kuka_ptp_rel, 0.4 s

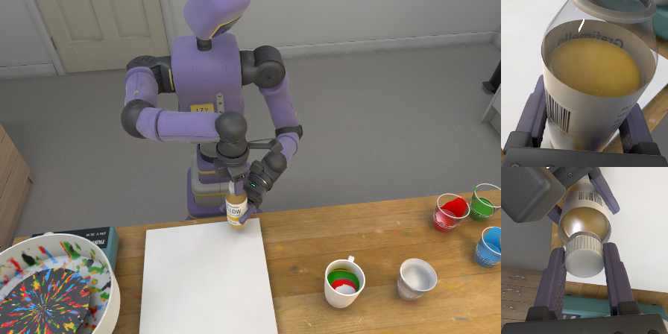R joints 109 3 -83 72 -82 100 -39, 392 45 192, 0 0 -100, 95 31 0, 30. L joints 7 19 -14 123 -129 41 -27, 401 36 95, 71 -68 -17, -69 -72 1, 50. Torso joints 279. Camera 968 26 882, -67 6 -74, 11 99 -1

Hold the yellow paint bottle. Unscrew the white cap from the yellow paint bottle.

R: PTP_REL {A1 -0.99, A2 -0.14, A3 1.67, A4 -0.06, A5 -1.48, A6 1.40, A7 -47.10}
R: GRIP(0.0)
L: GRIP(40.1)
